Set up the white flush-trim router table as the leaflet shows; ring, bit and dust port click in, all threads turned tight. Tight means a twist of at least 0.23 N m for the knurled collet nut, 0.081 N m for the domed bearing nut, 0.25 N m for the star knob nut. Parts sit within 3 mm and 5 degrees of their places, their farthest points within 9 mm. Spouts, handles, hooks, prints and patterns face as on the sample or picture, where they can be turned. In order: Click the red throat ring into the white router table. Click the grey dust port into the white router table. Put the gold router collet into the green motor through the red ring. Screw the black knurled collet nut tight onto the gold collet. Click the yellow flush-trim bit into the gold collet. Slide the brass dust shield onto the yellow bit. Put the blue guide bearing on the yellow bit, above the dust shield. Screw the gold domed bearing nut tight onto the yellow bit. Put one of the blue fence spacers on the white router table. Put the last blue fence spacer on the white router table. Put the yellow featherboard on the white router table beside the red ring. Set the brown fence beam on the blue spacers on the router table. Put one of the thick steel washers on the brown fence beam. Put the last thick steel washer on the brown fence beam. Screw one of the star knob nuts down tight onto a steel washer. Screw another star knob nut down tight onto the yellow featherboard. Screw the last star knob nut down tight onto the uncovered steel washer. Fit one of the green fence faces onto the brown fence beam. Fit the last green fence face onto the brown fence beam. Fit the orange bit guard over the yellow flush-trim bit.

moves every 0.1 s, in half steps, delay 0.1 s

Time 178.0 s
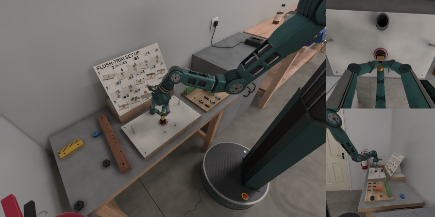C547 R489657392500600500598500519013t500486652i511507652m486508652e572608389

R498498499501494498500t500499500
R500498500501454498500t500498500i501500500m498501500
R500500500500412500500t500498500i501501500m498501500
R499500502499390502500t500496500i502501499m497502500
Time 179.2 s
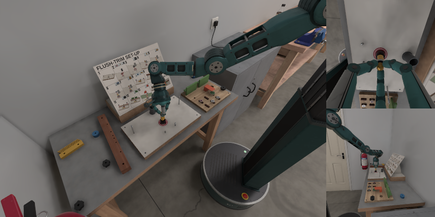C547 R489656392500600500473500596015t500484653i512507653m486508654e548585397

R500502500500578500500t500511495i489493493m514492492
R502502501500604500500t500516492i484491489m520488488
R503502500500612500500t500514493m519489488
R503502500500614500500
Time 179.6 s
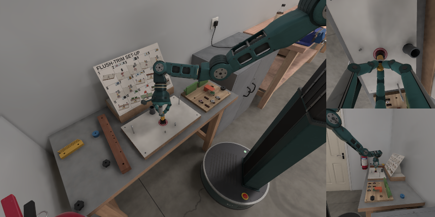C547 R489657392500600500528500596011t500486652i511506652m487508653e560599396

R501502498500614500500
R501502498500614500500m518489489
R501504498502614501500t500512494i486492491m517490490
R500502497502582501500t500505497i494496496m508495496
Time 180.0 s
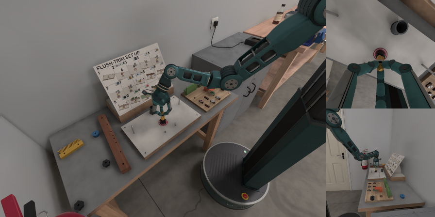C547 R489657392501600500590500545011t500486652i511506651m487508652e570607391

R500498497502538501500t500499500i501500500m500500501
Rt500499500m499501500
Rt500499500i501500500m499501500
R501500498501466498500t500498500i501501500m498501499
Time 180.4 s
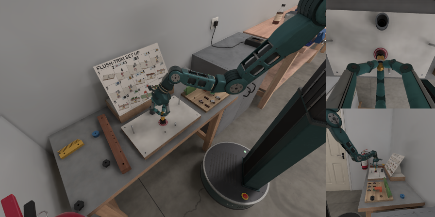C547 R489657392500600500598500519015t500484652i513507652m485508653e572608389

R501500498501422498500t500496500i502501500m497502500
R500500500500394500500i502501499m497502500
R499500502499386502500t500499500m498501500
R497498503497384500500
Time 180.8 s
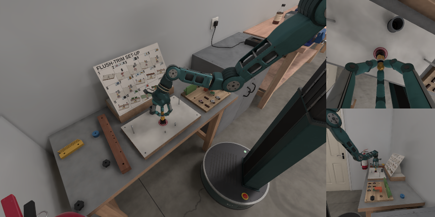C547 R489657392500600501573499569022t500481652i515509652m483510653e566604394

R497498503498386499500i501500501m502499500
R497498500500390500500t500505500i498499501m505497500
R498500499500392500500
R498500499500416500500t500505500i496498500m505497499
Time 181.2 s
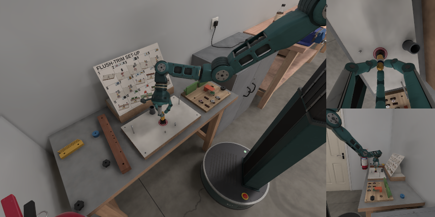C547 R489657392500600500500500600018t500484652i515509652m485509653e552590397

R500500500498458499500t500499500i496498500m501499499
R502502501500512500500i496498500
R502502501500566500500t500501500i499500500m502499499
R502502501500600500500t500508497i494496496m509495496
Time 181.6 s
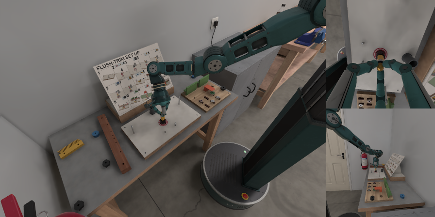C547 R489657392500600500492500600015t500484653i512507653m485508653e552590397

R503502500500612500500t500513495i487493492m515491492
R503502500500614500500t500515492i482490488m519489488
R501502498500614500500i483490489m518489489
R501502498502614501500
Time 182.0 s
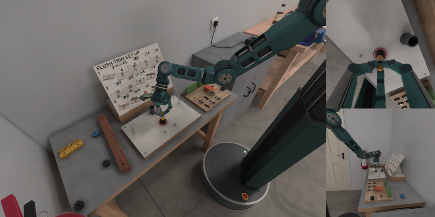C547 R489657392501600500559500581011t500486652i511506652m487507652e565603394

R501502498502616501500
R500500497500594503500t500508497i491495495m510494495
R500498497500550503500t500501500i499499500m501499500
R500498497502516501500t500499500i501500500m499500500
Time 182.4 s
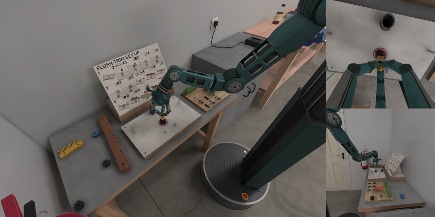C547 R489657392500600499598500520013t500485653i512507652m487508653e572608389

R497498497t500499500i501501500m499501500
R498498499501478498500t500498499i501501499m498501499
R500500500501434498500t500498499i501501499m498501499
R500500500500400500500t500497500i502501499m497502500
